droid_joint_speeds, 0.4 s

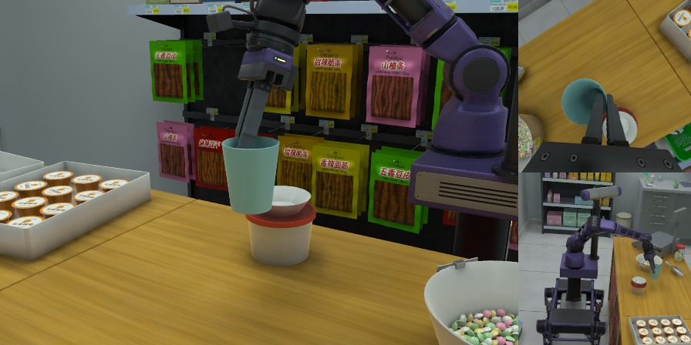R joints -20 44 72 100 -59 53 -122, 228 540 183, 12 35 -93, 80 -59 -12, 5. Torso joints 71. Camera -136 1118 361, 48 -83 -29, -87 -50 0

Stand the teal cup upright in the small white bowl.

[0.79, -0.24, 0.46, 0.55, 0.16, -0.15, -0.17, 1.00, -0.001]
